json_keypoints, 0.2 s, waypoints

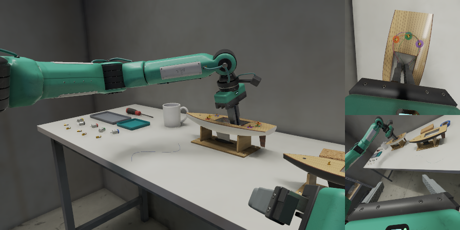R 608 -66 975, -2 90 -43, 89 -18 -42, 110. L 667 584 892, 19 11 -97, -69 -69 -22, 9. Camera 477 -300 1153, -2 97 -25, 100 1 -4
{"right": {"points": [609.9, -174.4, 1026.9, 550.0, -54.3, 1002.0, 665.9, -78.1, 948.0]}, "left": {"points": [643.6, 570.3, 1009.4, 656.7, 573.9, 889.3, 676.6, 593.9, 895.5]}}

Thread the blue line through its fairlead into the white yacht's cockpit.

{"right": {"points": [609.9, -173.7, 1026.9, 550.1, -53.6, 1002.1, 665.9, -77.4, 948.2]}, "left": {"points": [643.0, 570.9, 1009.8, 655.8, 574.4, 889.7, 676.2, 594.7, 896.1]}}
